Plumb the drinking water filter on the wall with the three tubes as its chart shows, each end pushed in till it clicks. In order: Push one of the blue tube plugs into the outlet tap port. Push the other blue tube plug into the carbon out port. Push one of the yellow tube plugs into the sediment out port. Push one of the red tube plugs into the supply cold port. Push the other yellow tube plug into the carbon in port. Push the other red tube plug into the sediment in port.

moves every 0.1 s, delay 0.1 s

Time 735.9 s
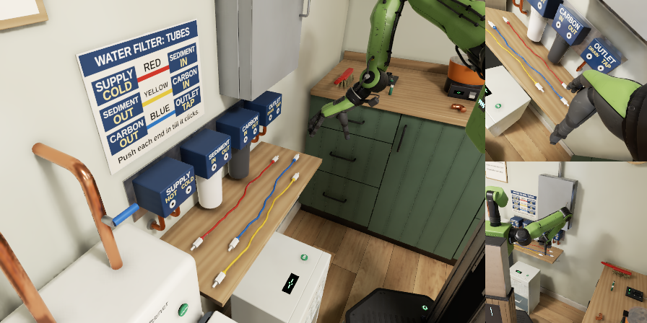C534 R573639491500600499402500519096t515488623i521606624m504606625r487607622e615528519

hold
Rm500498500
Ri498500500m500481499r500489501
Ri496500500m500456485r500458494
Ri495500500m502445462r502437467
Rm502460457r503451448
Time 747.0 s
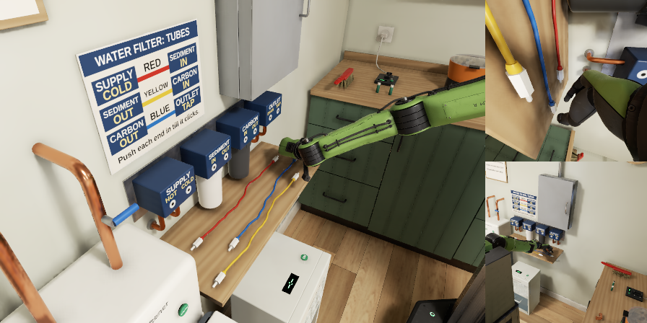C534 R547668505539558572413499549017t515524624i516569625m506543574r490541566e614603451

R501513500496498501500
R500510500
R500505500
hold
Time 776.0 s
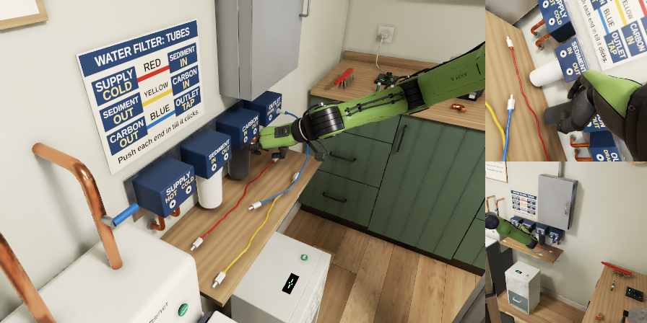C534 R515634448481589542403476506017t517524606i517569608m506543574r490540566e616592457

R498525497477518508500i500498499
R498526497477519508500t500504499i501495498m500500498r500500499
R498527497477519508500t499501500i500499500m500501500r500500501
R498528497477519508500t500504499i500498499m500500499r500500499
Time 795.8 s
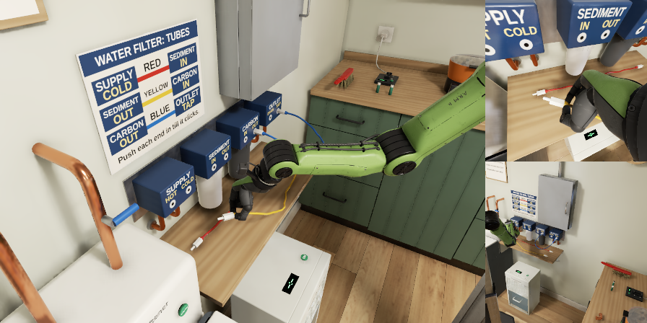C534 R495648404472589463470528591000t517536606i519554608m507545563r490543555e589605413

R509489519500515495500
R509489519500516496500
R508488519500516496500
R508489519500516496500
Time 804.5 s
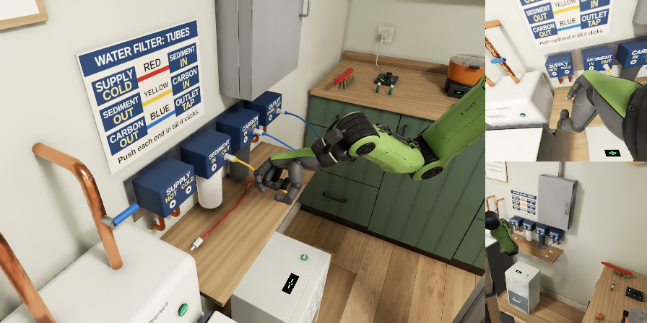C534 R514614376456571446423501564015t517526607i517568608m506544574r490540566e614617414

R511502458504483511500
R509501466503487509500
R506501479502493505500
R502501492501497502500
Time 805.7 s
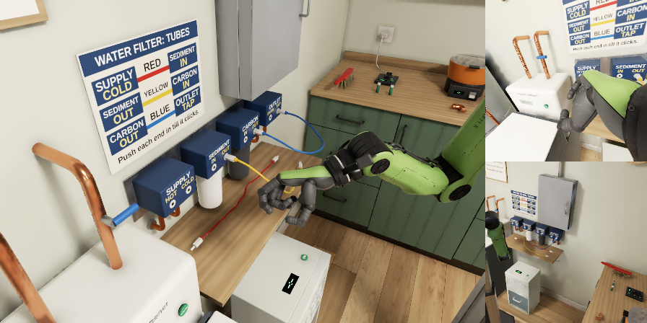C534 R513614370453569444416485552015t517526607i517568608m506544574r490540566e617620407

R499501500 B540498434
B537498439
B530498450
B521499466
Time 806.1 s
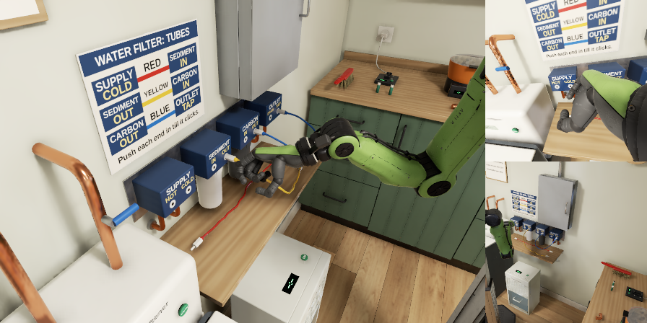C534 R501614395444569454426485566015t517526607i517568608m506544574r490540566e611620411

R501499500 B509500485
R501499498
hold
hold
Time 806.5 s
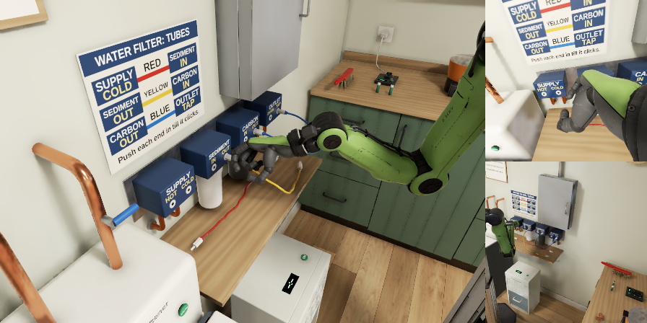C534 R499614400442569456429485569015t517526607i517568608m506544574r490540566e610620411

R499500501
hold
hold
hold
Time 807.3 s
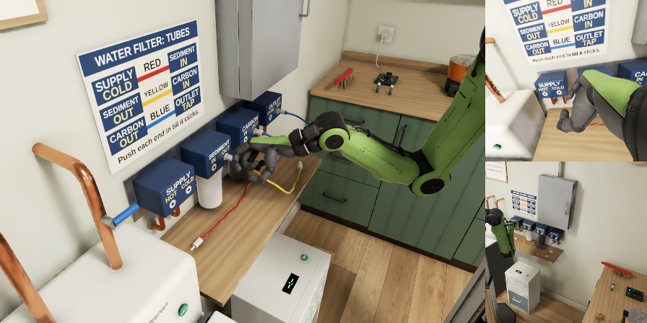C534 R499614400442569456429485569015t517526607i517568608m506544574r490540566e610620411

R490521501502499497500
R484532501503498495500
R480540502504498494500
R475548503504498492500
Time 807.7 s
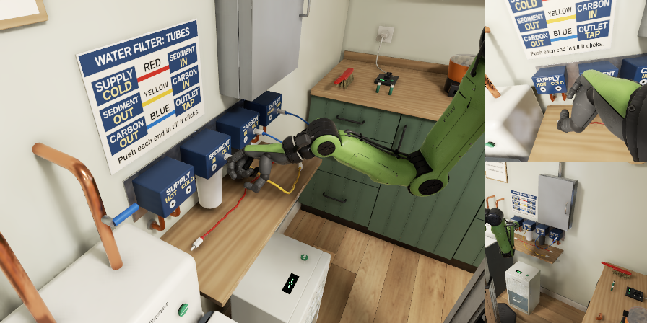C534 R495624401447573457427486567015t517526607i517568608m506544574r490540566e607620409

R473554503505497491500
R470557504505497490500
R469556506505497490500
R468549509506497490500
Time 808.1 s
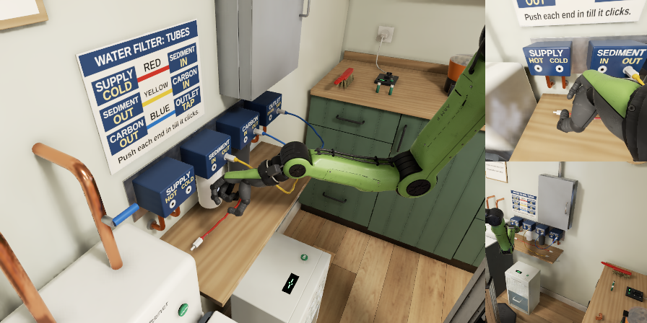C534 R483647402459582460423492564015t517526607i517568608m506544574r490540566e594617407

R469540511506497490500
R474530511505498491500
R480523509504498493500
R488517507502499496500
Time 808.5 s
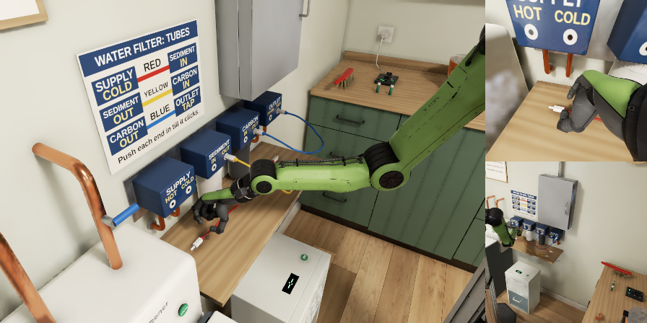C534 R472663405472589465420498560015t517526607i517568608m506544574r490540566e578609406

R493513505501500498500
R498508503
hold
hold
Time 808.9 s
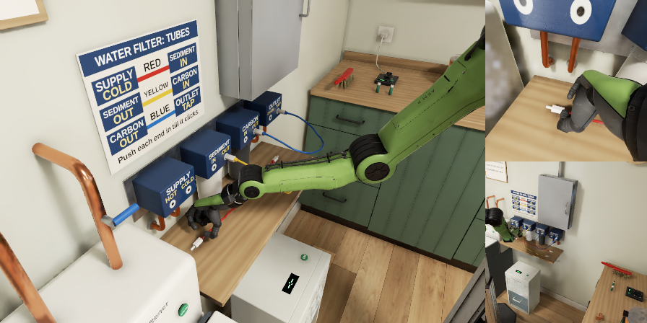C534 R469668406474590466419499559015t517526607i517568608m506544574r490540566e574606406

hold
hold
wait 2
R499506501
R498513501
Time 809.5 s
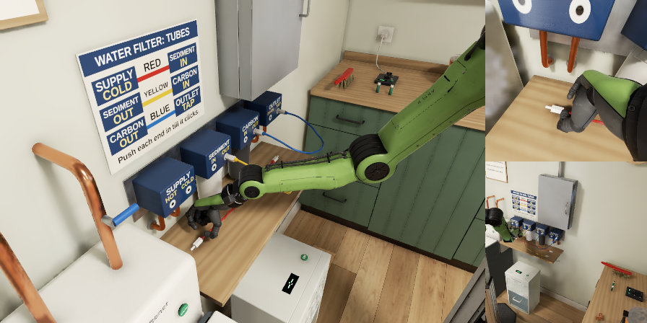C534 R469668407474590466420499559015t517526607i517568608m506544574r490540566e573606406

R499516500500499500500
R500516499
R501513500
R501510500
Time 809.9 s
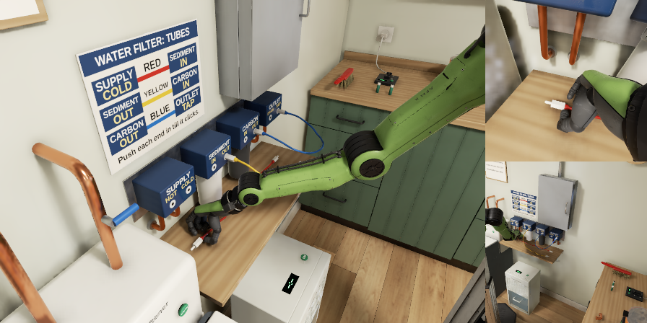C534 R469675407475591466419499559015t517526607i517568608m506544574r490540566e570603406

hold
hold
hold
Rt500503500i500496500
Rt500504500i500495500
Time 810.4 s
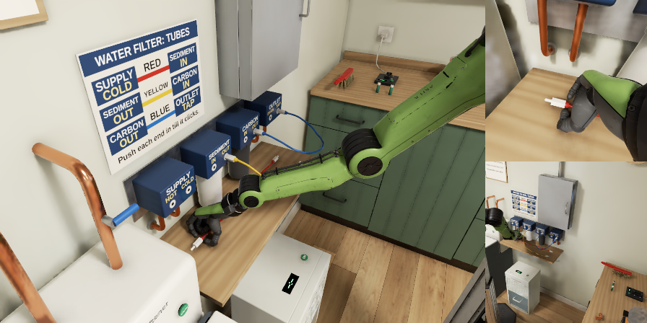C534 R469675406474590466419499559014t517526606i517568608m506544574r490540566e569602406

Ri500495500
R501502501t500503500i501495500
Ri501495500
Rt500502500i501495500
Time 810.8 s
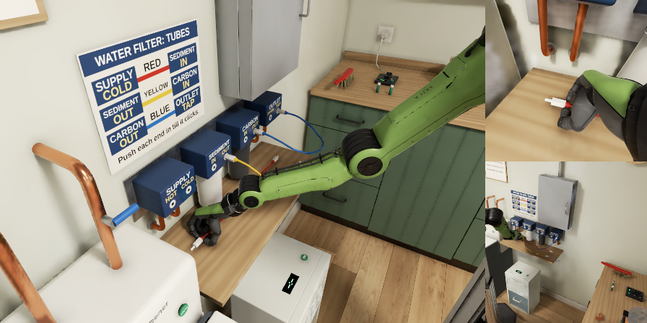C534 R469676407474590466419499559006t518531606i518561608m506544574r490540566e569602406

Rt499503500i500495500
Ri500495500
R501502500t500499500i500499499
Rt501503499i501497498m500500499r500500499
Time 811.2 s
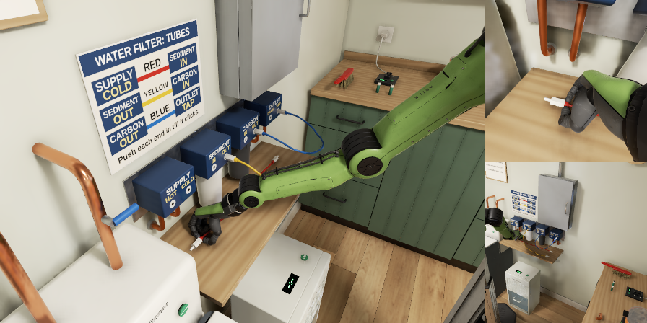C534 R469676407474590466419499559003t518533606i518557608m506544574r490540566e569602406

Rt501504499i501496498m500500498r500500498
Rt500504499i501495498m500500497r500500497
Rt500504498m500500497
Rt500505498i501495498m500500497r500501498
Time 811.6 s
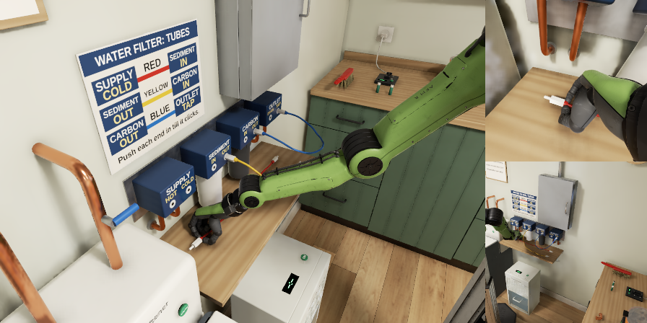C534 R469676407474590466419499559000t518534606i519555607m506544571r490540563e569602406

Rt500506498i501494498
Rt500507497r500501498
R499498500t500508497i500493497m500500499
R499494500t500509496i500492496
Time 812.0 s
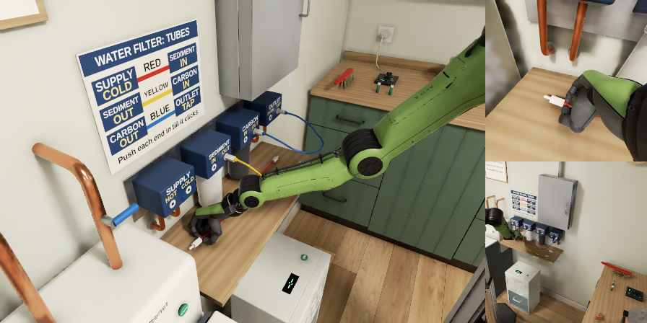C534 R469676407475591466419499559000t518535606i519555607m506544569r490541561e569602406

R499488500499501500500i501491496m500500499r500500499
R499483499498502501500t501510495m500500498r500500498
R500479497496504503500m500500497r500501497
R501477495494505504500m500500497
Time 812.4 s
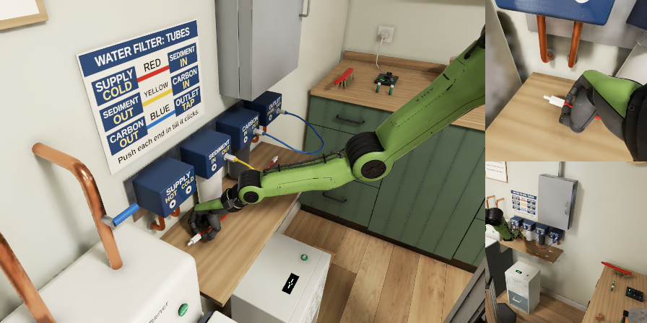C534 R469669406472589464421500561000t518535606i519554607m506544567r490542559e573605406

R502475493492507506500m500500497r500501498
R503474490489509507500r500501498
R505476488487509507500t501511495i502491495m500501498
R505476487487509508500t501510495
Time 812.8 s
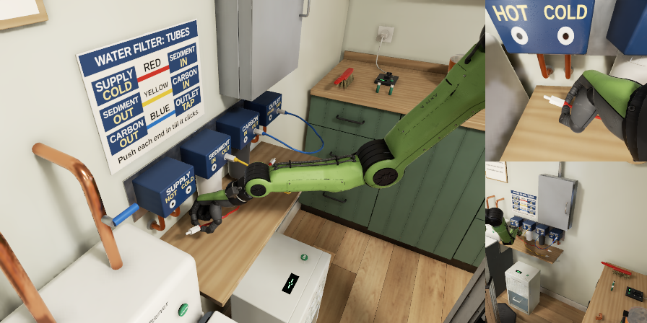C534 R470659402460580456428503570000t518535606i519554607m506544564r490543556e581611405

R505475486487508507500
R505473485486508507500
R505470484486508506500
R504468484486507505500
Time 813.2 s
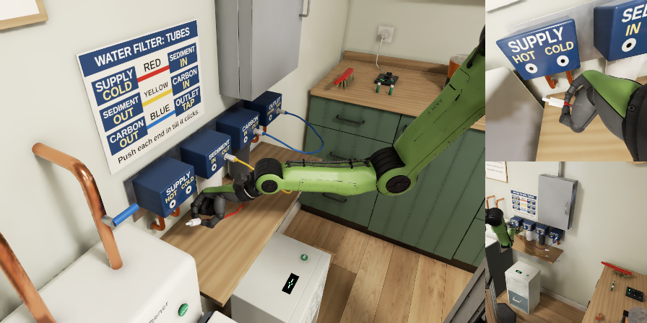C534 R472645396446565446437512577000t518535606i521554608m506545563r490543556e588614403

R501466485486507504500
R498466487486507503500
R495466489486508500500
R492467491486508497500
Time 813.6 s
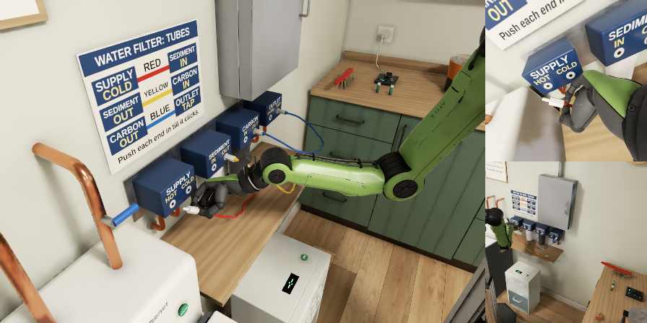C534 R471631391438552441446527580000t517535606i521554608m506545563r490543556e588614400

R492471493487508494500
R493478496488508492500
R496484498489508490500
R499490499491508488500
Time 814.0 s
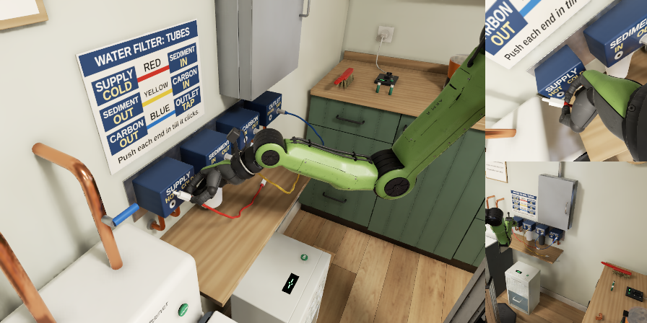C534 R468623389437549440458543580000t517535606i521554608m506545563r490543556e581611399

R502495500492508487500
R504498501493508486500
R507500501493508486500
R509502502494508486500
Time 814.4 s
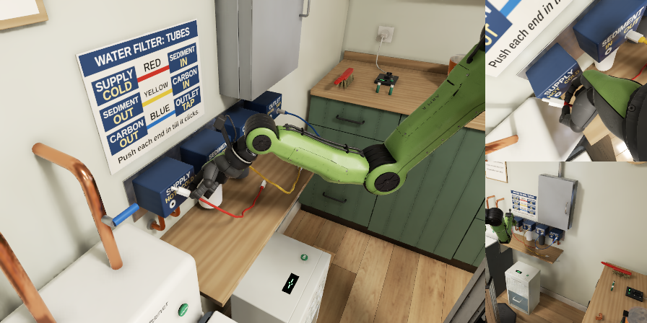C534 R470622390440554441477558578000t517535606i521554608m506545563r490543556e575607398

R511505502495508486500
R513506503495509486500
R514507503495509486500
R514508503496509486500
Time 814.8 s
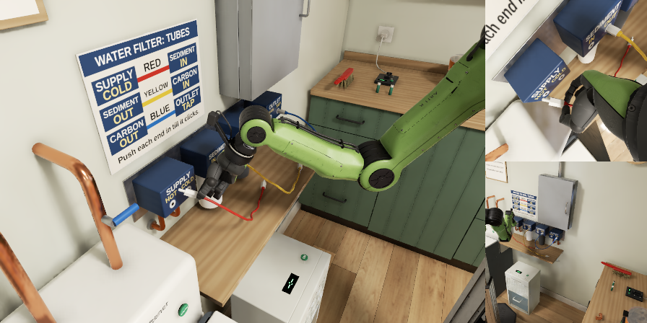C534 R475624391445561444499567574000t517535606i521554608m506545563r490543556e572605398

R513508503496510486500
R512508504497510486500
R510508504497510486500
R508508505498510486500
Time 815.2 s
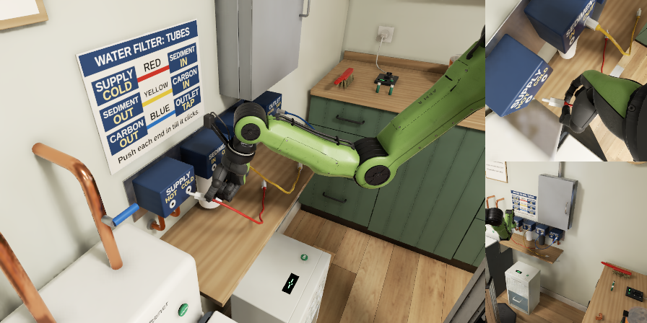C534 R481629393450570449525568569000t517535606i521554608m506545563r490543556e569603399

R506507505498510487500
R503506506499510488500
R497505506499510490500
R493503507500509493500
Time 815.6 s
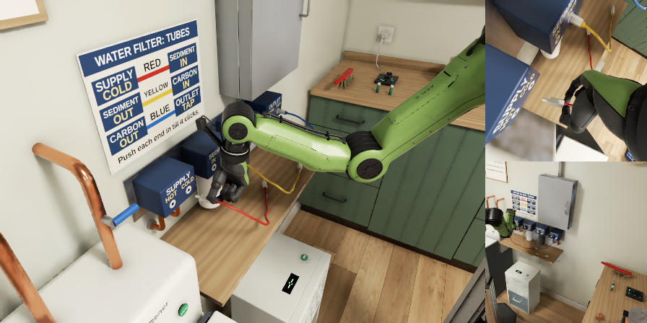C534 R481631395455577454545563563000t517535606i521554608m506545563r490543556e564598399

R491502506500507495500
R492501505500505498500
R494500503
hold
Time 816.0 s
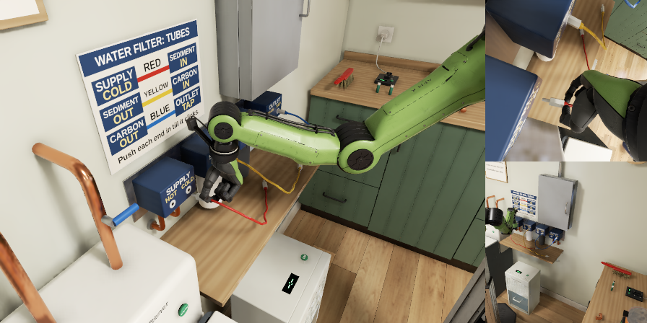C534 R478632397455578457551562560000t517535606i521554608m506545563r490543556e560594400

R500499500500500500500
hold
hold
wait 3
R499499500500503501500
